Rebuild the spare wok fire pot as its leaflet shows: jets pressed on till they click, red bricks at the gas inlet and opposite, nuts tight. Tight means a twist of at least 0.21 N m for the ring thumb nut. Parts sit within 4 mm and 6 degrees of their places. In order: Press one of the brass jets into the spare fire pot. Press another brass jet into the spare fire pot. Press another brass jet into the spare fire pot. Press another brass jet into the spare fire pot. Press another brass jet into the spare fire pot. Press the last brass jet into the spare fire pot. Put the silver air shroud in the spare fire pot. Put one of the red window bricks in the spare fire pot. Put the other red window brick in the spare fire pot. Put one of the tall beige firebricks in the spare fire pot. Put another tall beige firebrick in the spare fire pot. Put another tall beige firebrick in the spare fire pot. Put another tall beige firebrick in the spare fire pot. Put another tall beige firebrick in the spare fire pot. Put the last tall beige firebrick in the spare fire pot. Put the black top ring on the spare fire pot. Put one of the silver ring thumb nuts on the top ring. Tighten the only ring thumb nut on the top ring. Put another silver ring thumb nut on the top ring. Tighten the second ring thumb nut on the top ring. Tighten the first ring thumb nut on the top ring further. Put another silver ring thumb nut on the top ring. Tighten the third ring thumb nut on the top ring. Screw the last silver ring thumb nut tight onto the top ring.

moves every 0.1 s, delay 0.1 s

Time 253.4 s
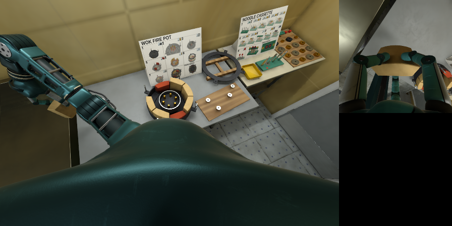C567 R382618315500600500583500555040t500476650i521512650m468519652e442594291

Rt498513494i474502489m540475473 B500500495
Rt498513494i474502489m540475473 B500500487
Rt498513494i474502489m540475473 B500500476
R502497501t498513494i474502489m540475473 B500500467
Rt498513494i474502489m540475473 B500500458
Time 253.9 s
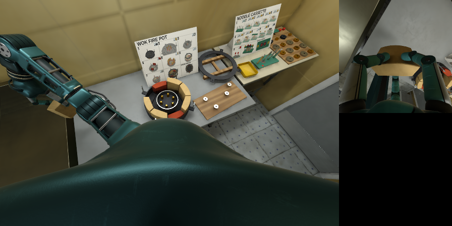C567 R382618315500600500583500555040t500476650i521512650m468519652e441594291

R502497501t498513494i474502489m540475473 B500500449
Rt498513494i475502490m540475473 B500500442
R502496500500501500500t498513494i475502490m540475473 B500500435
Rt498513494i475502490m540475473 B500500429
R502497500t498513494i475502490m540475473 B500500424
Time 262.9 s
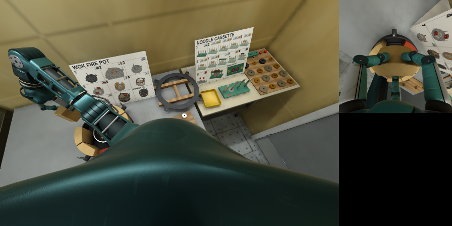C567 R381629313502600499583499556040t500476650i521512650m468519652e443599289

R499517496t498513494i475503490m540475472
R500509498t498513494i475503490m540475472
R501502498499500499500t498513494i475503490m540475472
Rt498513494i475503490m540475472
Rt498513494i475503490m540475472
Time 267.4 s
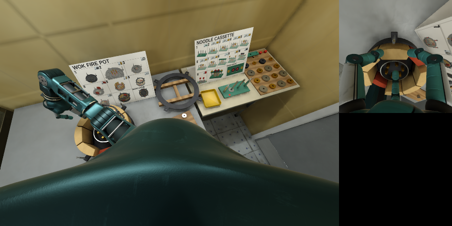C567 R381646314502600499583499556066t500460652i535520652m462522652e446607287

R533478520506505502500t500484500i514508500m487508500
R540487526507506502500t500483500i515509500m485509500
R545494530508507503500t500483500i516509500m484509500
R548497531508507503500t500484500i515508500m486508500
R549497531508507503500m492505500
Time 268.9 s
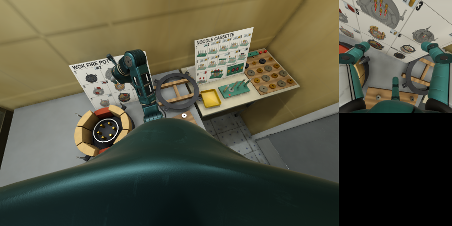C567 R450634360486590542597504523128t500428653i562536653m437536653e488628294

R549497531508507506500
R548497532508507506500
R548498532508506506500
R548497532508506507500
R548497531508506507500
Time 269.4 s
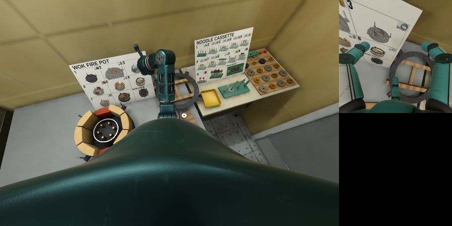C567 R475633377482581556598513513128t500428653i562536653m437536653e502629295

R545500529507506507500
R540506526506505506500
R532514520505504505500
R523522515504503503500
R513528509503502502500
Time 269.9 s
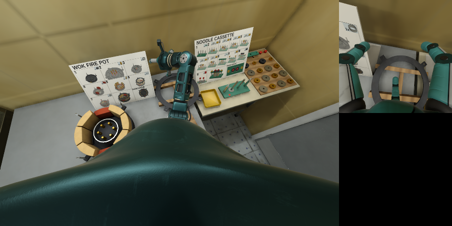C567 R495636390478572566597523506128t500428653i562536653m437536653e513628296

R506529504
R500524500
R497513499
R493506499
R489505498
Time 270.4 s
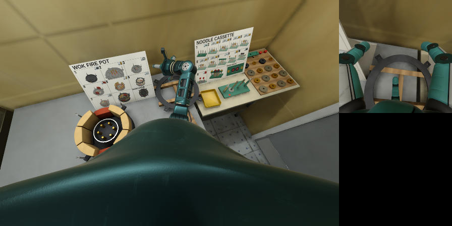C567 R497647392478570568597524506128t500428653i562536653m437536653e514630293

R487506497
R487505497
R487503497
R486501496
R484500495
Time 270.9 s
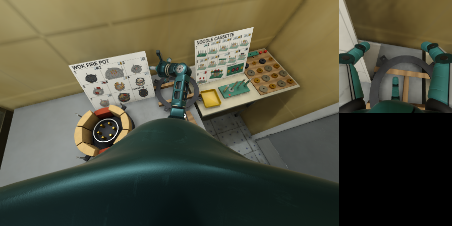C567 R491649391479571568597524505127t500428653i562536653m437536653e511632291

R482500494
R480500493
R478500493
R478500492
R479499492
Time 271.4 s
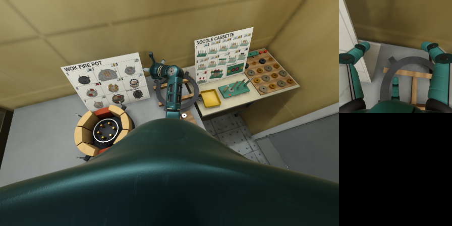C567 R481649387479571567597524505127t500428653i562536653m437536653e507634288

R479500492
R478500493t500499499
R478500493
R478500492
R479500492t500498500
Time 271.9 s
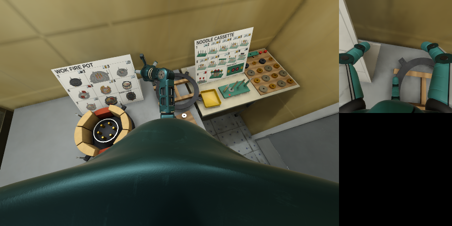C567 R471649384479571568597524505127t500428652i562536653m437536653e503636284

R480500493
R482500494
R485500495
R488500496
R491500496
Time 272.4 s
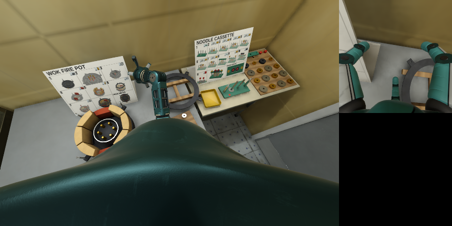C567 R461649380479571568597524505128t500427652i562536653m437536653e499637282

hold
R502500498t500500499
R508500498t500501500
R514500498
R515499498
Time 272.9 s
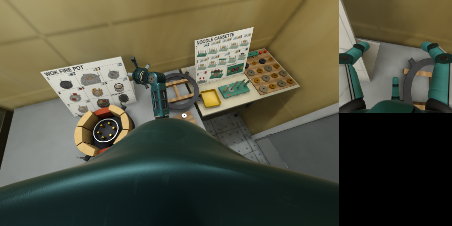C567 R461649379479571568597524505128t500427652i562536653m437536653e499638281

R512499499
R507500500
hold
hold
hold
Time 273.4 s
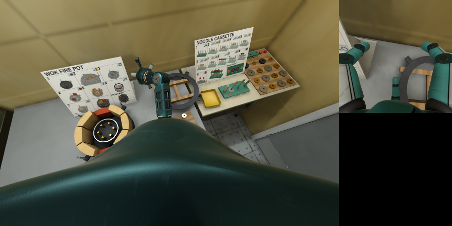C567 R465649379478570568597524506128t500428652i562536653m437536653e501638280

hold
hold
hold
hold
R504502500499500499500t500505500i496498500m504498500
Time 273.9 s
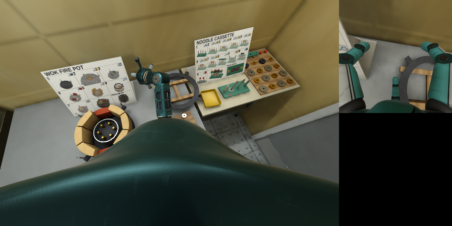C567 R465649379478571568597524506128t500428652i562536653m437536653e501638280

R510504500497499498500t500511500i491495500m509495500
R518507499494498495500t500511500i490494500m510495500
R526510499492497493500t500508500i490494500m509495500
R535514498489496492500t500504500i490494500m510494500
R542517497487495490500t500504500i490494500m510494500
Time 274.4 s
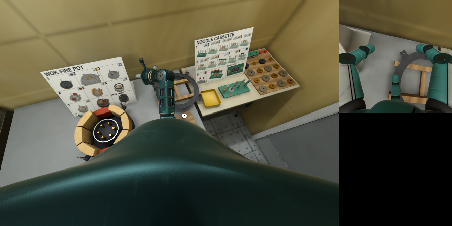C567 R474653378482578560598517507102t500440652i551529653m448530653e503637283

R546518497486494489500t500505500i490494500m510494500
R547519497485493489500t500508500i490494500m510494500
R547519497484493489500t500508500i490494500m510494500
R547519497484493489500t500509500i495497500m505497500
R547518497484493490500t500512500i496498500m504497500
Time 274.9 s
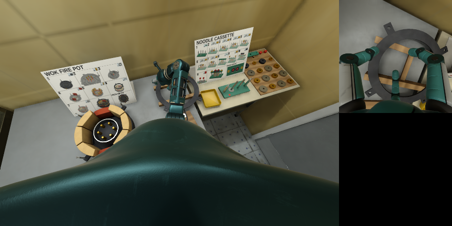C567 R498663376493593536599502516072t500450652i536521653m464521653e510630294

R544518497485493491500t500503500i495497499m505497499
R538515498487494493500t500512497i482490494m519489494
R530513498489496494500t500504500i500500499m501500500
R518510499493497496500t500509499i494497498m506497498
R507509500t500498502i509505503m491505503
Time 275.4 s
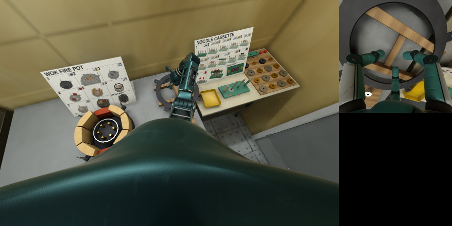C567 R517671374502599515596494527045t500463651i524514650m476514650e518618306

R503513502499499499500t500498501m494504501
R503518503499500499500
R503521503499500499500
R502520502499500499500
R499514501
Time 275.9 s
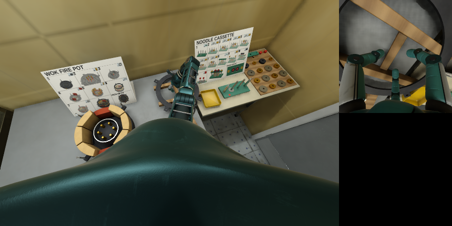C567 R520680375504599511596493529059t500462652i533519653m467519652e519614309

R497509499
R496505499
R496502499
R496501499
R496500499500499500500
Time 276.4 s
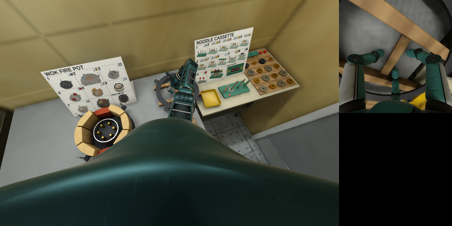C567 R518684374504599511596493529059t500462653i533519653m467519652e519614310

R493500498
R489500498500498500500
R484500496500498500500
R481500495500498500500
R479500495500498500500m502499500
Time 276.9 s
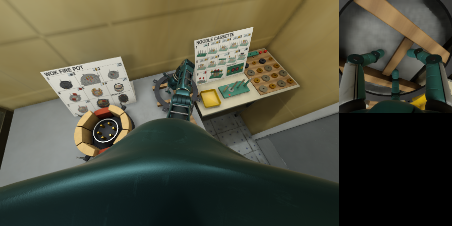C567 R513684373504599511595492531061t500462653i534519653m465520652e516616309

R478500496499497500500
R477500496499497500500
R478500495500497500500m502499500
R479501495500497501500m502499500
R480501495500497501500i498499499
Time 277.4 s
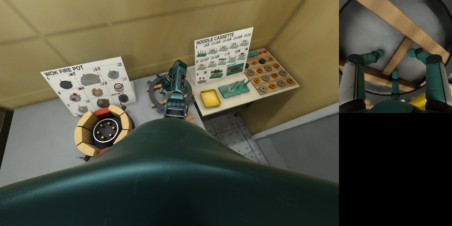C567 R503683371505599511593492535061t500462653i534520653m466519652e511620306

R483500496m502499500
R486500497499498500500
R490500498
R494499499i498499500
R499496500i498499500
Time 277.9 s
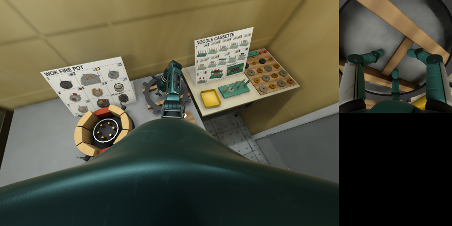C567 R497684370504599510592492538060t500462653i534520652m467519653e507621305

R502492501
R503486501i497499500
R504483501i499500500m499500500
R503484501i501500500
R501489501
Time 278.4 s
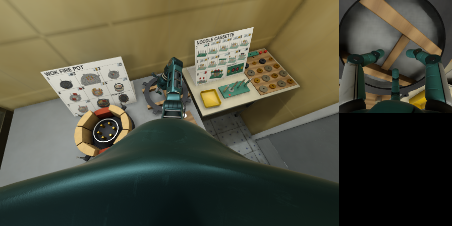C567 R498678370504599510592492538058t500462653i532518652m468519653e508621305

R500495500
hold
hold
R501496502501500499500
R503491504502500497500
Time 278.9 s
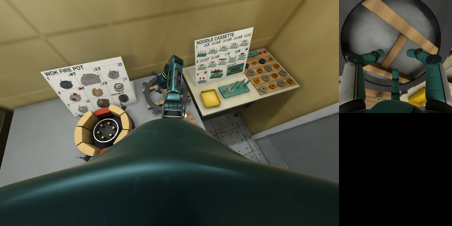C567 R498676370504599510592492538059t500462653i533519652m467519653e508621305

R509487509505501493500
R517486513507502487500t500499500i501500500
R525485515508503480500
R532485516509503474500
R536490515509504471500
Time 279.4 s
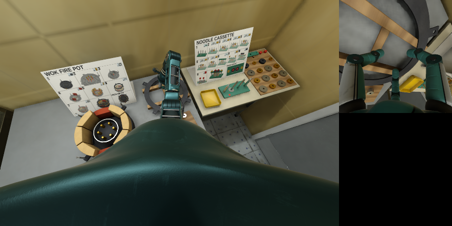C567 R507669376526594520589468534060t500461653i533519652m467519653e506620306

R536498513508504472500m499500500
R530504507504503476500
R522506501501502482500
R513507498500501489500
R506508497499501495500
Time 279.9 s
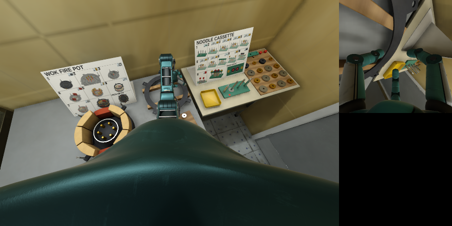C567 R523668380562574525570433525061t500461653i533519652m467519653e502621305

R502506498
hold
hold
hold
hold
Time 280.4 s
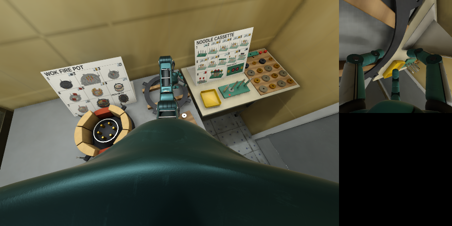C567 R524670380564573524568431526061t500461653i533519652m467519653e502621305

R502502500
R504505501
R508510503
R512513505500499500500
R513515505
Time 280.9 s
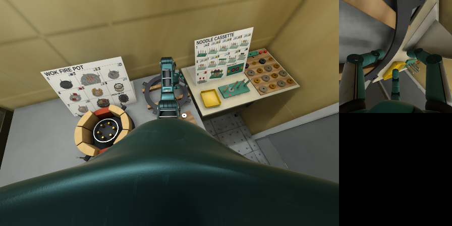C567 R527673381564573524568431526061t500461653i533519652m467519653e503621305

R512514505
R508510503
R505505502
R502502501
hold
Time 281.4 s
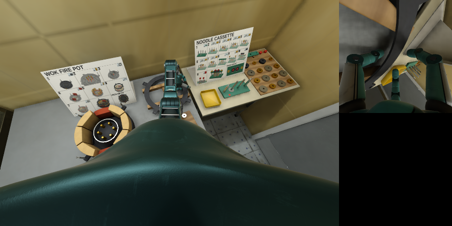C567 R531678382564573525568431526061t500461653i533519652m467519653e505619307

hold
Rt500503500i498499500m503498500
Rt500508500i493496500m508496500
Rt500512500i490494500m511494500
Rt500512500i490494500m511494500
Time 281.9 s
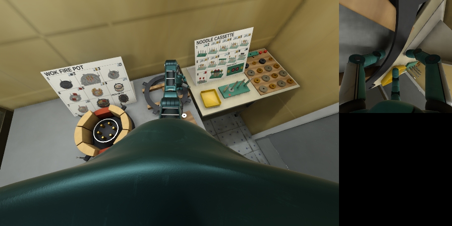C567 R531678383564573525568431526051t500467653i530517652m471517653e505619307

Rt500512500i490494500m511494500
Rt500509500i490494500m511494500
Rt500499500i489494500m510494500
Rt500497499i495497500m505497500
Ri495497500m504498500
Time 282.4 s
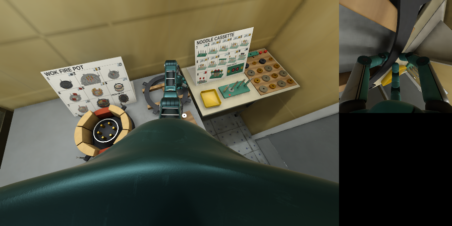C567 R531678382564573525568431526021t500475654i514508653m487508653e505619307

Rt500509498i496497498m505497497
Rt500519493i485491490m516491489
Rt500528487i474485480m526485479
Rt500533481i468481471m533481470
R498498499500500500500i472484474m530483473
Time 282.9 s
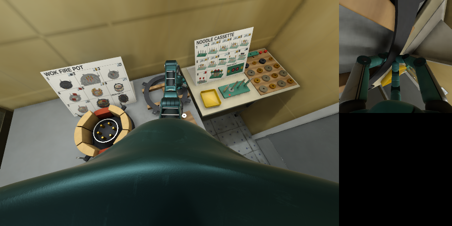C567 R532679382564572525567431526010t500477653i507504650m493504650e505619307

Ri474485476m528484475
hold
Ri474485477m527484476
hold
hold
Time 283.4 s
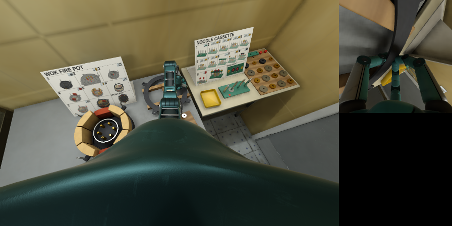C567 R532679382566571525566430526008t500478652i507504649m494504649e505619306

R499496500
R499495499
hold
R499497499
hold
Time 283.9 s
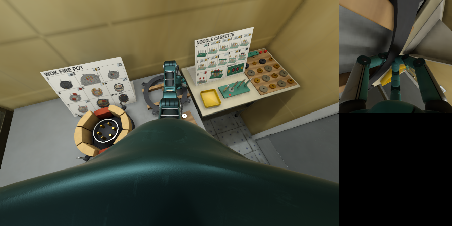C567 R531678382566571525566430526008t500477652i507504649m494504649e505619306

Rt500533481i475485478m526484477
Ri475485478m526483477
R499495499500500502500i475484478m526483477
R498492499500500501500i476484478m526483477
R498489498501500499500i476484478m526483477
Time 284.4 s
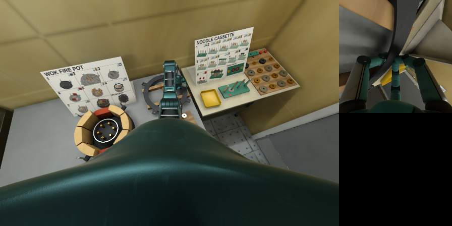C567 R531677382566570525566429525008t500477652i507504649m494504649e504619306

R497483498501500497500t500533480i476484478m525483477
R495477497502500495500i476484478m525483477
R493471498503500493500i476484478m525483477
R491467496504500490500i476484478m525483477
R489463495505500488500i476484479m525483478
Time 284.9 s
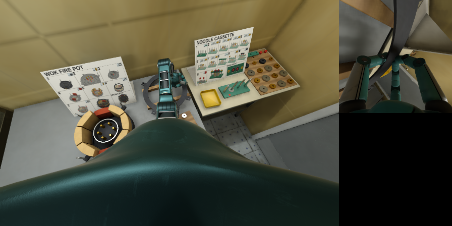C567 R530667382575560529556420522008t500477652i506504649m494504649e501622303

R487460494505500487500i476484479m525483478
R485459493505500486500i477484479m525483478
R482459493506500486500i477484479m524483478
R480461492506500486500i477484479m524483478
R477463491506500485500i477484479m524483478
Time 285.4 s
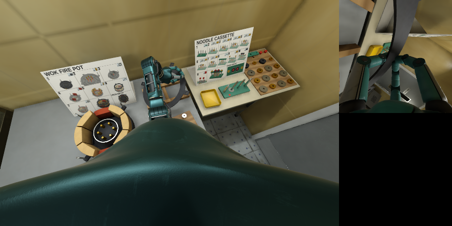C567 R523647379588533534531406512008t500477652i506504649m494503649e493625299

R475464489506500485500t500534479i477484479m524483478
R473466489506500486500i477484479m524482478
R472467489506500486500i477484480m524482479
R471469488505500486500i478484479m523482479
R472471488505501487500i478484479m523482479
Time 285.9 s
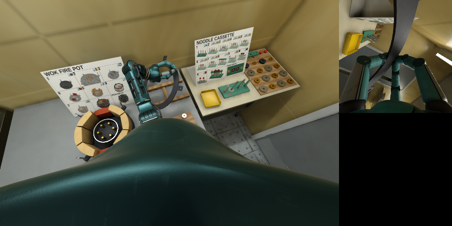C567 R509629374593501536501400500007t500478652i506504649m494503649e483626295

R475472489505500489500i478484479m523482479
R479473491503500492500i478484480m523482479
R485475493502500496500i478484480m523482480
R490477495501500498500i479484481m522482480
R495480497i479484481m522482480
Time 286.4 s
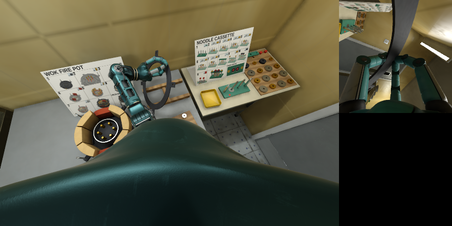C567 R499617370592481536482402494007t500477652i506503649m494503649e476625292

R498484498i479484481m522482480
R500489499i479484481m522482480
R501493499t500535478i479484481m522482480
R501495499i479484482m521482481
Ri480484482m521482481
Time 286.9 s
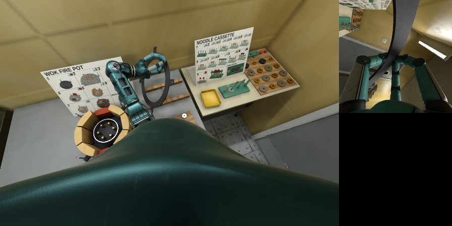C567 R497611369591479536481402493007t500477652i506503649m494503649e474624293

Ri480484482m521482481
Ri480484482m521482481
R501498499499500503500i480484482m521482481
Ri480484482m521482481
R501496499i480484483m521482482
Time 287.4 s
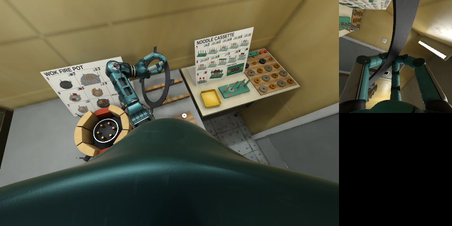C567 R497611369591479535481402493007t500477652i506503649m494503649e474624293

R500494499i480484483m521482482
R500492499i481484483m520482482
R500492499i481484483m520482482
R501491498t500535477i481484483m520482482
R501491498i481484483m520482482
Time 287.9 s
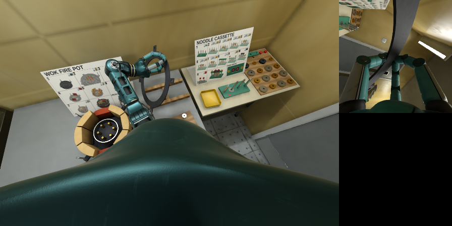C567 R497609369591480536481402493007t500477652i506503649m494503649e474623294

R501491499i481484483m520482482
R500491499i481484483m520482482
R500490499i481484483m520482482
R500491499i482484483m520482482
R501493499t500535477i482484483m519482482
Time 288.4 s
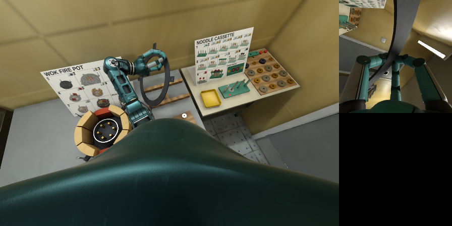C567 R497605369591479535481402493007t500478651i506503649m494503649e474622294

R501495499i482484484m519482483
Ri482484484m519482483
Ri482484484m519482483
Ri482484484m519482483
Ri482484484m519482483
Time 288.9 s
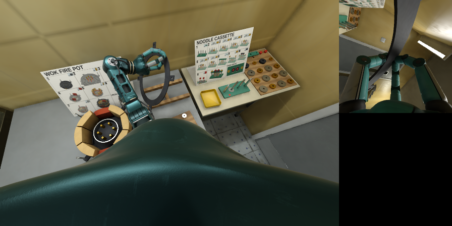C567 R497604369591479535481402493007t500478651i506503649m494503649e473622295

Ri482484484m519482483
R502499498i482484485m519482484
R502499497i483484485m518482484
Ri483484485m518482484
Ri483484485m518482484
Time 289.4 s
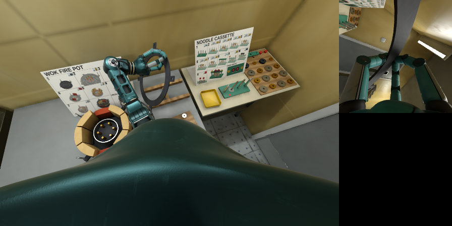C567 R498605369591479535481402493007t500478651i506503649m494503649e474622294

Rt500535476i483484485m518482484
Ri483484485m518482484
R500495499i483484485m518482484
R501490499i483484485m518482484e499491501
R501483499i483484485m518482484e500484501
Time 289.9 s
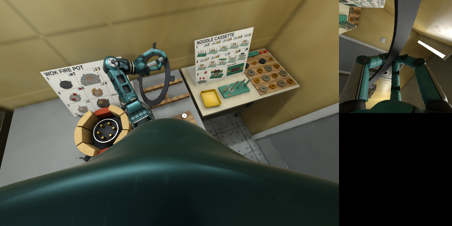C567 R497604369591479536481402493006t500479651i506503649m494503649e474622294

R501477499i483484485m518482484e500478501
R501473498t500535476i483484485m518482484e499476502
R501470498i484484485m518482484e499475503
R500473499499500504500i484484485m517482484e499477502
R500478499i484484485m517482484e499478502
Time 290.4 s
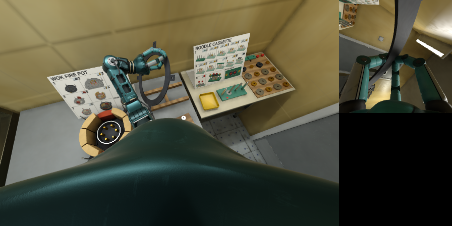C567 R498603369591479536481402493006t500479651i506503649m494503649e474623295

R500479499i484484486m517482485e500479501
R501478499i484484486m517482485e500479501
R501476499i484484486m517482485e500478502
R501478499i484484486m517482485e500478501
R500478498i484484486m517482485e500478501
